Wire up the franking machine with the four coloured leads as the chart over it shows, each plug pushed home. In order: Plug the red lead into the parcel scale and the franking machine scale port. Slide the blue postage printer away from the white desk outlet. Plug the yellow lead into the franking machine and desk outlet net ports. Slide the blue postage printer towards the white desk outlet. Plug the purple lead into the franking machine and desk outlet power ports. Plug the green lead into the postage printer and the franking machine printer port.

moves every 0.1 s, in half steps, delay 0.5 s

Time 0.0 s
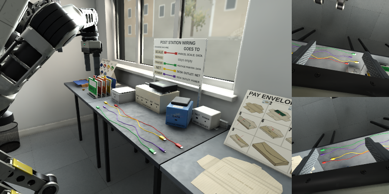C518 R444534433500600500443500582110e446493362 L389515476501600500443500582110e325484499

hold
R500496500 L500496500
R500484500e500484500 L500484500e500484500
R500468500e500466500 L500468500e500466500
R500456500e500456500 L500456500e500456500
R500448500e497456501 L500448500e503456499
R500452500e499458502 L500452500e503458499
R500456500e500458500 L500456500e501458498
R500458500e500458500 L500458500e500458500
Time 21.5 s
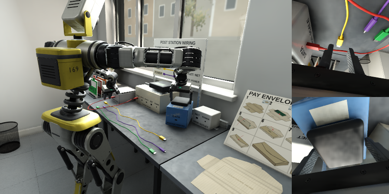C518 R558591504511597524409500541110e545517423 L426610571469586539422500438033e376538562

R498500499500500500490
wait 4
R497498501
R497498503500504500500
R493496508500510500500
R489494513500516500500
R489494520500520500500
R490494524502522501500
R489494526502522501500
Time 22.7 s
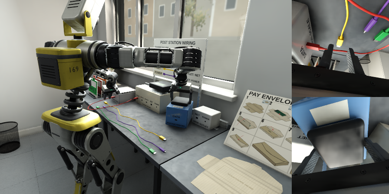C518 R558591504511597524409500541104e545517423 L426610571468586539422500438033e376538562

R491494527502522501500
R491494527503522499500
R489494526503520499500
R490494524503520499500
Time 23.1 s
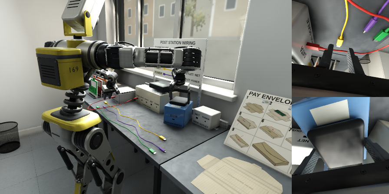C518 R556591506513597522414500551104e545517424 L426610571469586539422500438033e376538562

R492496525503520499500
R493496523503518499500
R496498520503516499500
R497498516503510499500
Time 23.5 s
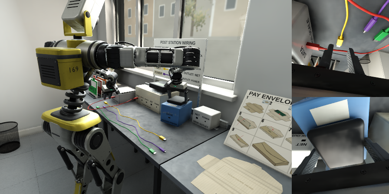C518 R553591509516597519422500563104e546517429 L426610571468586539422500438033e376538562

R500500513503508499500
hold
hold
hold
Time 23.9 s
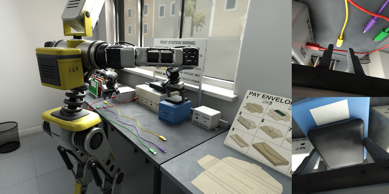C518 R551591512519597517431500572104e546517434 L426610571469586539422500438033e376538562

R501502503500500500500
hold
hold
R501502503
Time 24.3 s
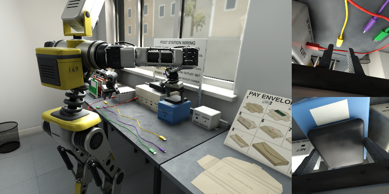C518 R551591513519597517434500575104e546517435 L426610571469586539422500438033e376538562

R500500500
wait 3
R500500500500500500510
hold
R500498500
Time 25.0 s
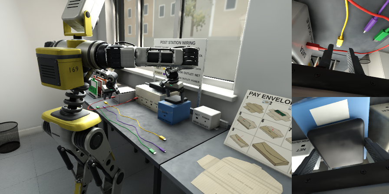C518 R551591513519597517434500575104e546517435 L426610571468586539422500438033e376538562

R501488503
R499472504502502501500
R489450494
R477434480501502498500
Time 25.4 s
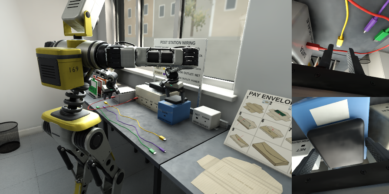C518 R551591513519597517434500575110e546517435 L426610571468586539422500438033e376538562

R465434464499510497500
R457444452499522496500
R455470445500536494500
R458496440498546493485
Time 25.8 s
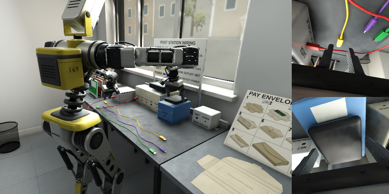C518 R550587513519597517434500575110e546516435 L426610571468586539422500438033e376538562

R463516440498548493500
R465526440499548491487
R467530441499550491500
R468532441499550491487e500504506
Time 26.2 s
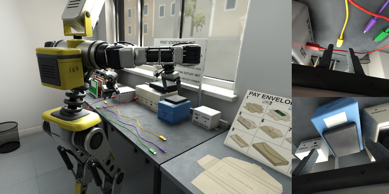C518 R542574505524596515443501582110e545513428 L426610571468586539422500438033e376538562

R470534442499548491500
R471536440499548491487
R471540440498550493500
R475540441501550492487
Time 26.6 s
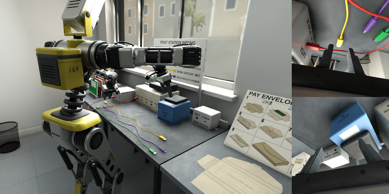C518 R534577492533594504476504597082e545515425 L426610571468586539422500438033e376538562

R477542442501548492500
R477544442499548491490
R478544445498550493500
R482546446499550491500
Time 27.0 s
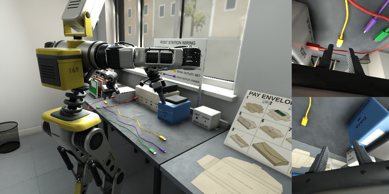C518 R528585479538592490513506599056e545517426 L426610571469586539422500438033e376539562

R486548447499546491500
R490546453500542494500
R496542461499532496500
R501538471501522496500
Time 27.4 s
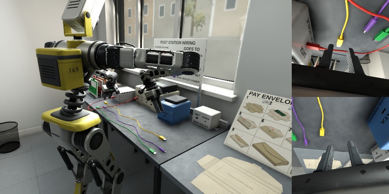C518 R523594466538589475548504588033e545521427 L426610571469586539422500438033e376539562

R504530480501510498500e499502497
R504520489
R501510496500500500500
hold
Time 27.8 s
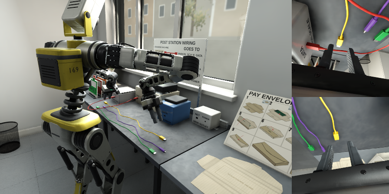C518 R520604456533587463574501567033e545526427 L426610571469586539422500438033e376539562

hold
R503500499
R504510495 L496510505
R507520490 L494520511
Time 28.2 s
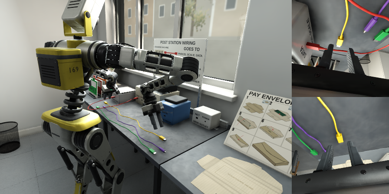C518 R520610452531587461578500562033e545527426 L426610571468586539422500438033e376538562

R511530485 L491530514
R512534483 L488534517
R511534485 L487534515
R511530487 L489528513
R507520490 L493520508
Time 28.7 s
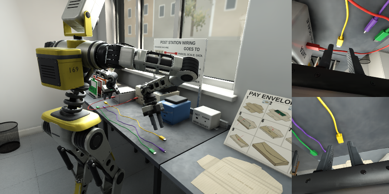C518 R521611451531587461578500562033e544527425 L426611571469586539422500438033e376539562

R504512493 L496512505
L497506503
hold
R500500500 L500500500
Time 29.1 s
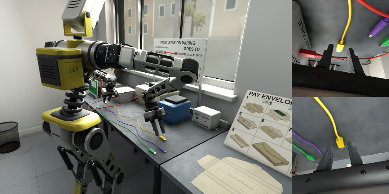C518 R523618448531586461578500562033e544529424 L423618575468586539422500438033e375541561

R500500500500500500467 L501500498501500498467
hold
L500500500
hold
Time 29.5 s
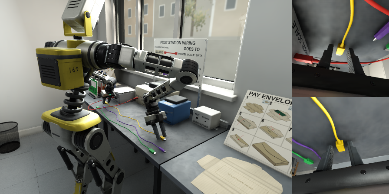C518 R524621446531586461578500562033e544530423 L422621576468586539422500438033e375542561

hold
hold
R502490501 L507496492
R503478503 L517492480
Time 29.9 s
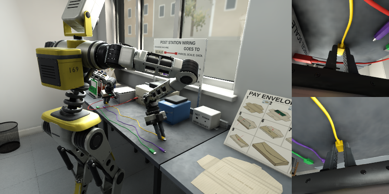C518 R524621446531586461578500562015e544530423 L422621576469586540422501438015e374542561

R507470504500490500500 L529480467500504500500
R515464507500476500500 L539470458500510500500
R526460511500464500500 L545460458499526502500
R536460518500458500500 L548458463499540502500
R543464522500456500500 L553458467498548499500
R549468524500454500500 L557462468498550499500
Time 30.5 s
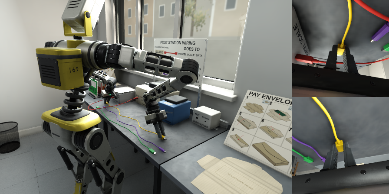C518 R525618447531587461578500562015e544529422 L424620574469586540422501438015e376542561

R551474525501454498500 L560468469500550500500
R552478527501454498500 L565472468500550500500
R553484530500454500500 L569478470498550499500
R553488530500454500500 L571484468498550499500
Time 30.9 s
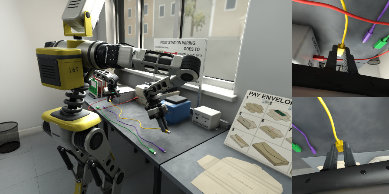C518 R530610449539587469561500579015e543525415 L433612565476586544412500453015e381540562

R553490530500454500500 L571488470500550500500
R553490530500454500500 L572490471500550500500
R554494528500454500500 L574492471498550499500
R553496530500454500500 L574496471498550499500
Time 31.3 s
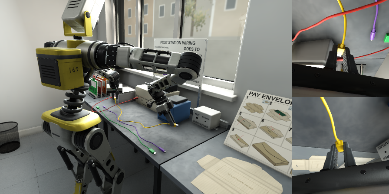C518 R541604455548587485531500595015e540521406 L446605559494587550401500489015e388535562

R552498529500454500500 L574500473498550499500
R550500529500454500500 L575502476500550500500
R548502528500456500500 L572502479500548500500
R546504527500458500500 L568504484498544499500
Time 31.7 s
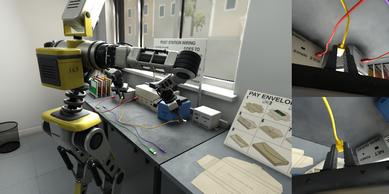C518 R552602461550587501497500600015e536519398 L462602552513587548404500526015e396532561

R538506525501466498500 L560508490498536499500
R531506521501476498500 L551508493501526498500
R525506514500488500500 L535508497501514498500
R518504510 L523506499
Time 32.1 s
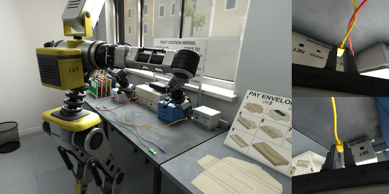C518 R564602467546587518464500593015e534518395 L478602546529587539420500560015e403530559

R509502505 L512502502
R504500501500500500500
hold
R500500500 L500500500
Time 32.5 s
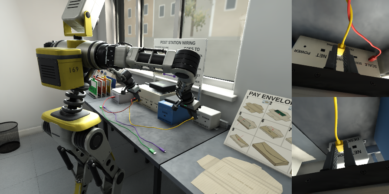C518 R572603473541587529442500581015e535519397 L491603544539587530439500579015e409530556

R499502502
R496508507 L506508496
R493514515 L513514492
R492520525 L525520487
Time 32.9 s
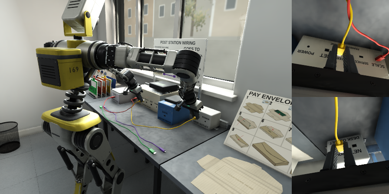C518 R575604474540587530440500580015e536519398 L494604544540587529441500581015e411530555

R493524535500498500500 L532524485
R496526539 L535526488
R501524536e521506547 L537522495
R505516529 L530514499
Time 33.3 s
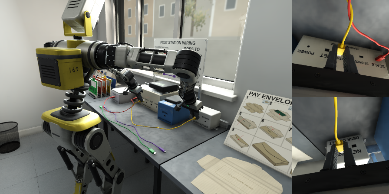C518 R574604475540587530440500580015e536519399 L495604543540587529441500581015e411531555

R512504521503500499500 L522506505
R511502512 L515502507
R513500511 L514500509
R515500511 L515500511
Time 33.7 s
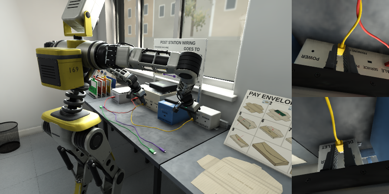C518 R573609482540587530440500580015e540521406 L501609541539587529441500581015e417534550

R515500511 L515500511
R517500512 L517500512
R520500515 L518502514500502500500
R518500514 L518502514
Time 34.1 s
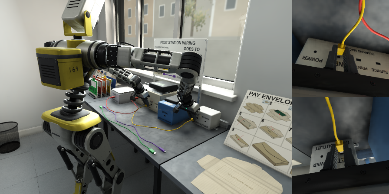C518 R575611486540586531440500580015e542521412 L506611541539587529441500581015e421536546

R520500515 L520502515
L517502512
hold
hold
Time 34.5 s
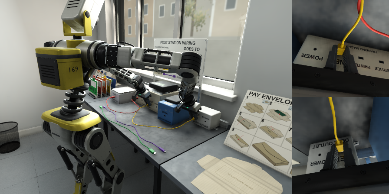C518 R578611488540587530440500580015e543522415 L509611543539587529441500581015e423536545

R507500504 L506502506
R500500500 L500502500
R499500497 L496502499
R497500497 L497502497
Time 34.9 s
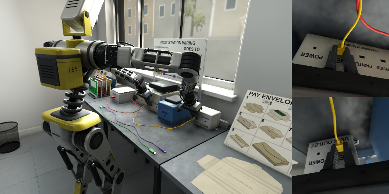C518 R579611489539587530440500580015e543522416 L510611544538588528441500581015e424537544

hold
hold
R497500497500500500518 L497500497499500502518
hold
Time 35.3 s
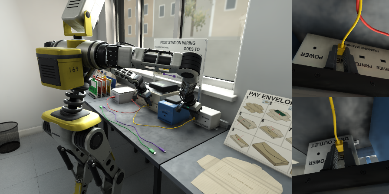C518 R579611489540587530440500580015e543522415 L510611544539587529441500581015e423536544

hold
hold
R500496500 L496496501
R496492499 L490486497
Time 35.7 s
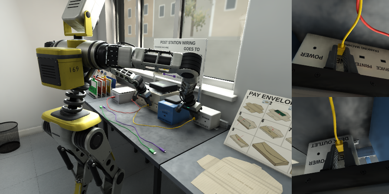C518 R579611489540586531440500580015e543522415 L510611544540587529441500581015e423536545

R491484495 L475474494500496500500
R487474489 L456466494500490500500
R480462483 L437464501500478500500
R473454481 L421468504500462500500
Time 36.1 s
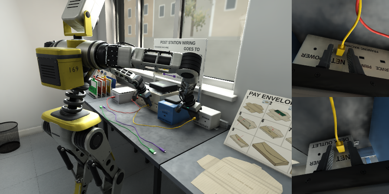C518 R578611488540586531440500580033e543522414 L509611543539587529441500581033e423536545

R469454479497500501500 L413474508500450500500
R465454478497498503500 L411480509500448500500
R461456479496498505515 L408484512502446501500
R455460483494498506500 L406488512501446503500
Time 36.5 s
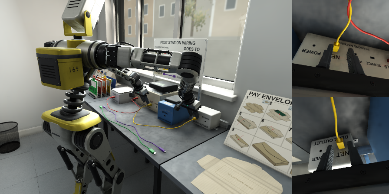C518 R576607487540586531440500580033e542521411 L502605542538587531437500578033e419533549

R454462493493498508528 L405492514499446502500e461510517
R452462506493498508500 L405496514500446500500e457516516
R456462519494498506540 L405498514502446501500
R463462530494498506532 L405500514501446503500
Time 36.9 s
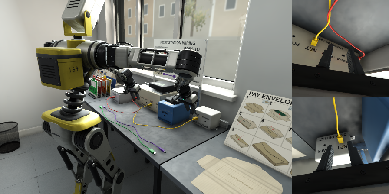C518 R569597482539587530439500579033e538519402 L484600544526587542414500551033e411530555

R469462538495496509515 L405502514499446502500
R473462544495496509500 L405504514500448500500
R477464545494498506513 L405504514502448501500e452498512
R481464546494498506500 L405506514501446503500e456480513
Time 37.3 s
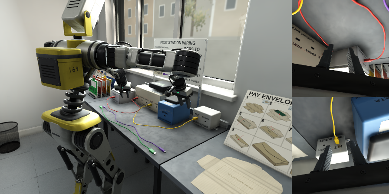C518 R559588482534590526438500578057e536518398 L463598547508587549401501514033e403531559

R482468549494498506510 L407508514499446502500e452478512
R483472551496498507500e518482561 L410512513500448500500e451480509
R487478555496496507500 L412514512500450500500e443486507
R490488556496496507500 L416514513499452502500
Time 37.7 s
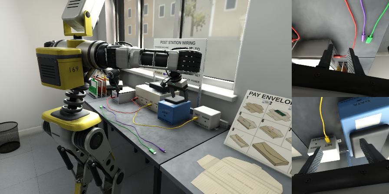C518 R552580490528593523436500577099e539518405 L443598550488587548403501475033e392533562

R493504546496498505500 L427518512499458502500
R500518532497500503500 L439522512500470500500
R503522518 L455522511500484500500
R503518509 L472520508500494500500
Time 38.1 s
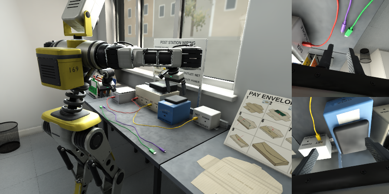C518 R548573501523595520435500576109e544515417 L423600553470587540420500440033e381529564

R503510503 L486512506
hold
hold
hold
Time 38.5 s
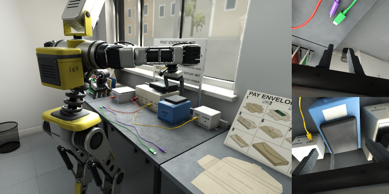C518 R547574510519597517434500575109e545513428 L408604555461587530440500420033e368530564

hold
R501514503
R504530506
R508542509
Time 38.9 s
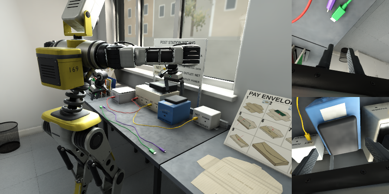C518 R548576510519597517434500575109e546514430 L405606556460587529441500419033e365531563

R510548509
R510544507
R508538507
R505526504
R503514503
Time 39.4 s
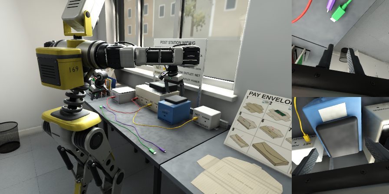C518 R549580511519597517434500575109e546515431 L405606556460587530441500420033e365531563

R502506501
R500502500
hold
R500500500500500500460
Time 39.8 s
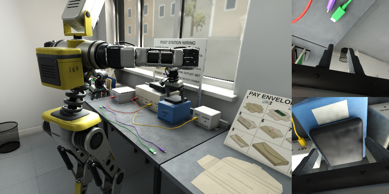C518 R550589513519597517434500575109e546518434 L405606556460587530441500420033e365531563

R500500500500500500460
R500500500500500500460
R500500500500500500490
R500500500500500500490
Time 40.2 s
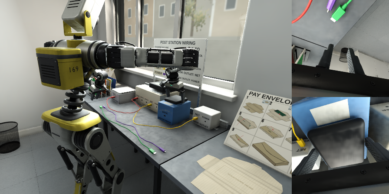C518 R551591513519597517434500575109e546518434 L405606556460587530441500420033e365531563

R500500500500500500490
hold
hold
hold
hold
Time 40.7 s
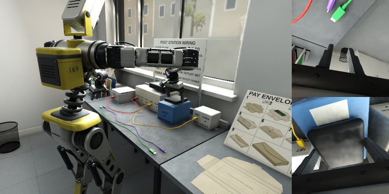C518 R551591513519597517434500575104e546518434 L405606556460587530441500420033e365531563

R501498498500498500500
R503498497500496500500
R506496494500490500500 L500500500
R511494491500484500500 L500500500
R516494488500480500500
R520494490501482498500
R522494490501482498500
R522494490501482498500
R522494490501482498500
R520496490501484498500
R520496492501486498500
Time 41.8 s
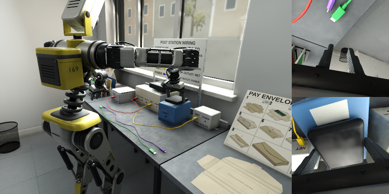C518 R552591511517597519428500569104e546518431 L405607556460587530441500420033e365531563

R518498495501488498500
R515498499501490498500
R513500500
R512500502503496497500
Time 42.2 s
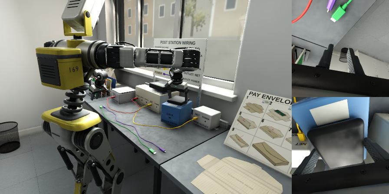C518 R554591508514597520419499559104e545518428 L405606556460587530441500420033e365531563

hold
hold
R502502501500500500500
hold
